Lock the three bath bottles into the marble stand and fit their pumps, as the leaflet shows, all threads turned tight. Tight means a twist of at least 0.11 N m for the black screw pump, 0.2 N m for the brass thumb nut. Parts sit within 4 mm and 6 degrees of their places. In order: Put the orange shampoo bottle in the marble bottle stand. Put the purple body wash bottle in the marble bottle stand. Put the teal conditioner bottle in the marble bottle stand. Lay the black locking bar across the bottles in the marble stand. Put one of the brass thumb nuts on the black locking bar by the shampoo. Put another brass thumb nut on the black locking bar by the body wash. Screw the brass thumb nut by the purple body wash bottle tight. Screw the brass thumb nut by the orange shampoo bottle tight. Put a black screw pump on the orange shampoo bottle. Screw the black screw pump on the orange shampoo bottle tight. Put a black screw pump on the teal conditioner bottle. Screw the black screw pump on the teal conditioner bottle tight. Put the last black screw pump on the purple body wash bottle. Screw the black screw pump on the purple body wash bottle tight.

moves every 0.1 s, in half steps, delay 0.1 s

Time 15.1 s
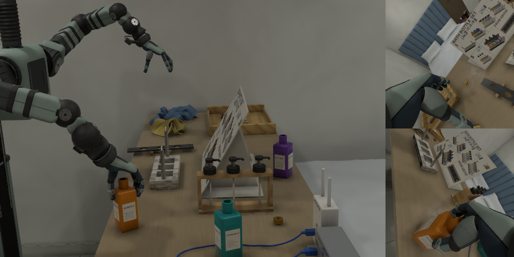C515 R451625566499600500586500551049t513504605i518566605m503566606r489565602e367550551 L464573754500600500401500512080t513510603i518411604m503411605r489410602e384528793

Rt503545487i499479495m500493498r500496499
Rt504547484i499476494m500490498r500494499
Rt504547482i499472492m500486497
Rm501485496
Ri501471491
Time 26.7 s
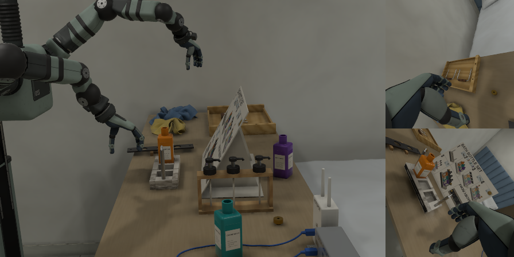C515 R447611616500600500595500532068t513499605i518580605m503579605r490580602e390537552 L502570745500600500443500418067t513500604i518420605m503420605r490420602e425511729

R498500496 B532463500
B536459500
B539455500
B543451500
B545449500
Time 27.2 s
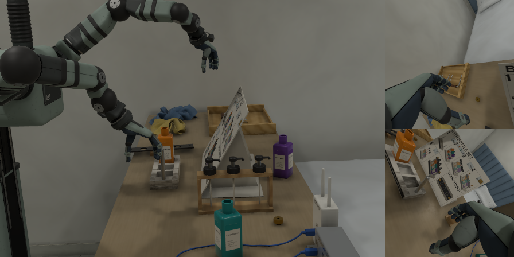C515 R463611592500600499595500532068t513499605i518580605m503579605r490580602e406536528 L518570721500600500443500417067t513500604i518420605m503420605r490420602e441511705

B547446500
B548445500
B548446500
B548446500
B547447500
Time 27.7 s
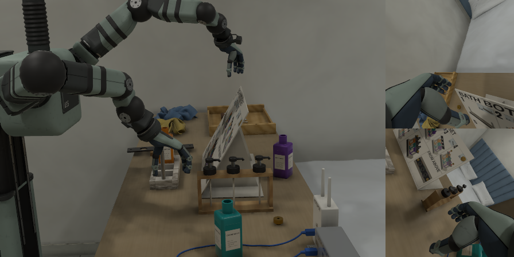C515 R485611561500600500595500532068t513499605i518580605m503579605r490580602e428536497 L540569690500600500443500418067t513500604i518420605m503420605r490420602e463511673

B544450500
B542452500
B538456500
B534461500
B530466500
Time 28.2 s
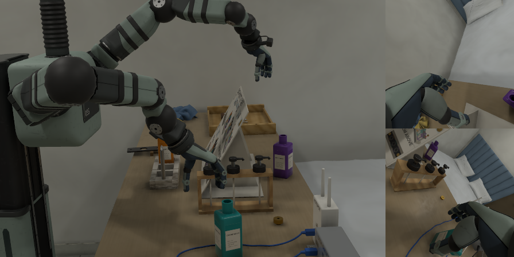C515 R504611533500600500595500532068t513499605i518580605m503579605r490580602e446536470 L559569662500600501443500417067t513500604i518420605m503420605r490420602e481511647

B525471501
B520477501
B515483500
B509490499
hold
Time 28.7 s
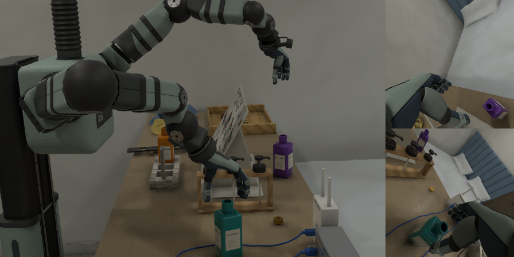C515 R514611519500600500595500532068t513499605i518580605m503579605r490580602e455536458 L569569648500600501444500417067t513500604i518420605m503420605r490420602e489511635

hold
hold
hold
hold
hold
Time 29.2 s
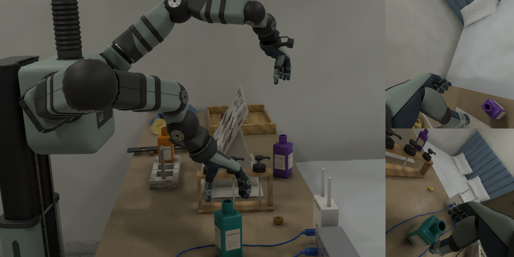C515 R513611520500600499595500532068t513499605i518580605m503579605r490580602e455536458 L569569648500600500444500417067t513500604i518420605m503420605r490420602e489511635

hold
hold
hold
hold
R502498507 L500516500
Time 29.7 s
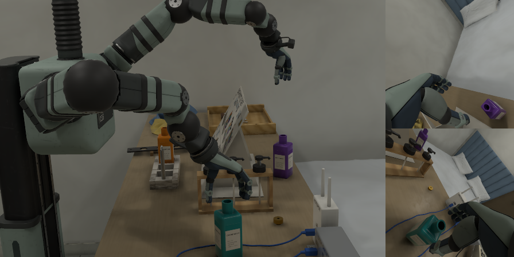C515 R514611519500600500595500532068t513499605i518580605m503579605r490580602e455536458 L569569648500600500444500417067t513500604i518420605m503420605r490420602e489511635

R505498512500498500500 L503538500
R505498512 L504568501500498500500
L503588503
L499602502
L496606502
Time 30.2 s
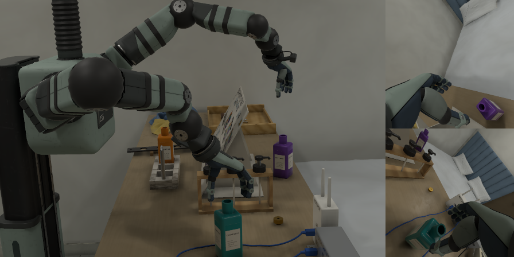C515 R515611521500600500594500533068t513499605i518580605m503579605r490580602e457536460 L570585648500600500444500417067t513500604i518420605m503420605r490420602e494518637

L496604502
L496594502
L497570500
L497546500
L497522500
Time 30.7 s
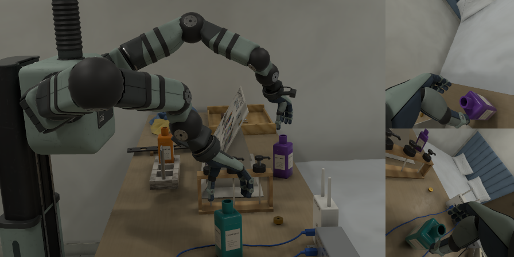C515 R515611521500600500595500533068t513499605i518580605m503579605r490580602e457536460 L570608648500600500444500417067t513500604i518420605m503420605r490420602e499528639

hold
hold
L497498500
R497502500 L497502500
R497516500 L497516500
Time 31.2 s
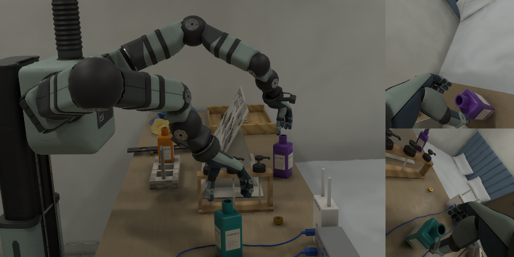C515 R515611521500600500595500533068t513499605i518580605m503579605r490580602e457536460 L570611648500600500444500417067t513500604i518420605m503420605r490420602e499528639

R497532500500498500500 L498534499
R498548499 L498550499
R498556499500498500500 L498558499
R497550500 L499552502
R496538499 L496540502
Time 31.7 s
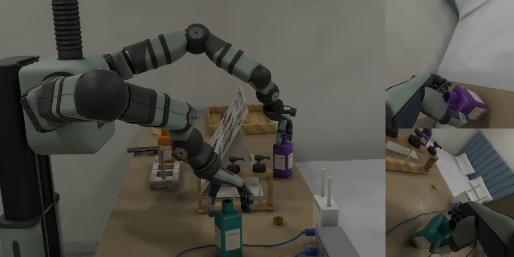C515 R515623521500600500594500534068t513499605i518580605m503579605r490580602e459542459 L570623648500600500444500417067t513500604i518420605m503420605r490420602e502536638

R497520500 L496522502
hold
hold
hold
Rt500503500i500497500m500497500r500497500 Lt500495500i500504500m500504500r500504500
Rt500506500i500493500m500493500r500494500 Lt500492500i500508500m500507500r500507500
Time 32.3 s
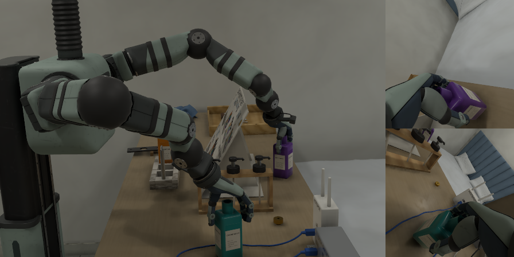C515 R515625521500600500594500534067t513499605i518579605m503579605r490580602e460544459 L570626648500600500444500417066t513500604i518421605m503421605r490420602e502538637

Rt500509500i500491500m500490500r500491500 L497498500t500489500i500511500m500510500r500510500
Rt500510500i500490500m500489500r500490500 Lt500488500i500511500m500511500r500511500
Rt500510500i500489500m500489500r500489500 Lt500489500i500511500m500511500r500511500
Rt500499500i500499500m500500499r500494500 Lt500493500i500504500m500501500r500503500
Rt501517498i500493499m500497499r500498499 Lt501473495i500512498m500504498r500502500
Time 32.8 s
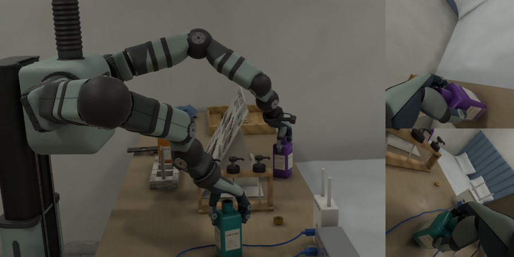C515 R515625521500600500594500534049t513506605i518568606m503568606r490567603e460544459 L570626648500600500444500417048t513493605i518432605m503432606r489432602e502538637

Rt502536492i499485497m500493498r500496499 Lt503457486i499521495m500509497r500505499
Rt504547484i499477494m501488497r500494499 Lt504453482i499525494m500512497
Rt503544485m501487497 Lt504454482i500528493m500515497
Rt503546482i500472493m501483496 Lr501507499
hold
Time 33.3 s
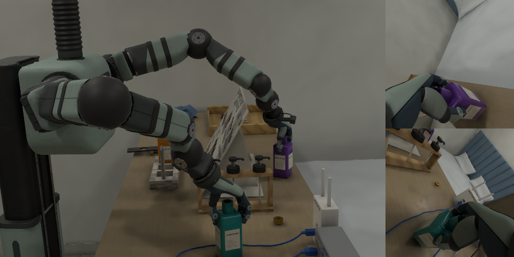C515 R515625521500600500594500534046t514510605i517568605m503568605r489568602e460544459 L570626648500600500444500417045t513489605i518431605m503431605r489431602e502538637

Rr501493499 Li499528493
hold
hold
R499482502 L499480502
R499464504 L499458502500502500500
R504438514501502498500 L500428500
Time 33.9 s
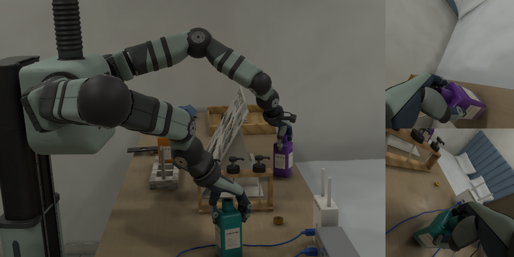C515 R515623521500600500594500534046t514510605i518568605m504568605r490568602e459542459 L571622648500600500444500417045t514489605i518431605m503431605r490431602e502535638

R508420528500504500500e515456523 L497404500500504500500
R518416551500508500500 L498390499
R525424567500510500500t502545482 L499388502500506500500
R530428574500512500500 L500388500500516500500
R531430575500512500500 L499388502500526500500e465446520
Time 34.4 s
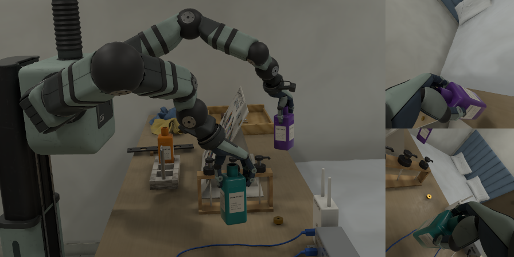C515 R520604534499600500596501527046t514510605i518568605m504568605r490568602e467527472 L571596648500600500438500421045t514489605i518431605m503431605r490431602e495520639

R529428575500512500500 L496388502500534500500
R526428576500514500500 L494384501498540499500
R527428574500514500500 L493384499498544499500
R528428573500512500500 L493386499500546500500t502454481m501515496
R528430570500512500500 L487390500500548500500
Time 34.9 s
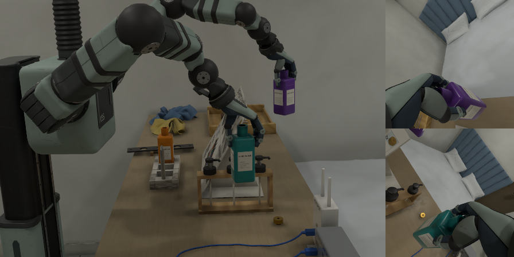C515 R528586553499600500599501515046t514510605i518568605m504568605r490568602e474514494 L570567648500600500414500448045t514489605i518431605m503431605r490431602e482506647

R528432570501512498500e513476581 L476394498500550500500
R525434567501510498500 L450420500500548500500
R520442558500510500500 L432450501500544500500
R516454544500508500500 L435472501500534500500
R508468528t501545482 L453484497500522500500
